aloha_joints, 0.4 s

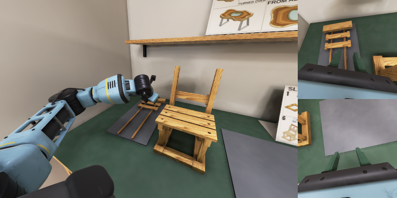R joints 104 57 -50 139 -108 96 57, 456 -214 150, 55 16 -82, 27 -96 -1, 52. L joints 122 65 -79 106 -129 80 41, 625 431 156, 66 31 -69, 12 -94 -31, 37. Torso joints 343. Base. Head 43 26. Camera 202 63 435, 66 61 -44, 68 -73 0
[2.127, 1.140, -1.387, 1.852, -2.256, 1.404, 0.714, 0.34, 1.815, 1.000, -0.873, 2.429, -1.885, 1.674, 1.000, 0.47, 0.343, 0.000, 0.000, 0.000, 0.751, 0.455]

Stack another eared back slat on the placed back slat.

[2.071, 1.061, -1.405, 1.434, -2.112, 1.199, 0.643, 0.34, 1.814, 1.000, -0.873, 2.429, -1.885, 1.673, 1.000, 0.47, 0.343, 0.000, 0.000, 0.000, 0.750, 0.455]
